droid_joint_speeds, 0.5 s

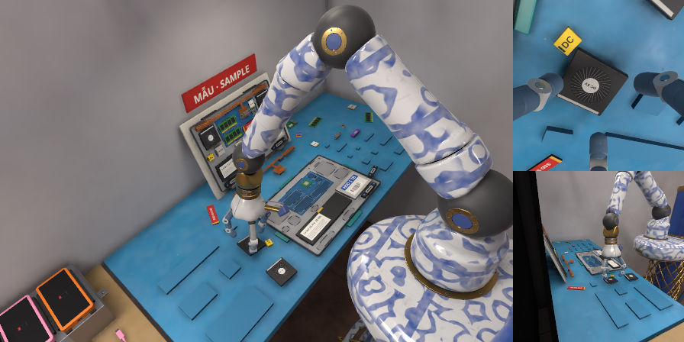R joints 4 44 21 110 -8 26 -67, 486 142 48, 0 19 -98, 8 98 19, 69, tips 0 -42 147, 37 21 146, -37 21 147. Torso joints 579. Base. Camera 40 474 775, 56 -49 -67, -73 -67 -12

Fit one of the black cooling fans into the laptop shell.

[-0.08, 0.09, -0.07, -0.02, -0.04, -0.09, 0.05, 0.52, 0.000, 0.000, 0.000, 0.000, 0.000, 0.000, 0.000, 0.000, 0.000, 0.000, 0.000, 0.000, 0.000]
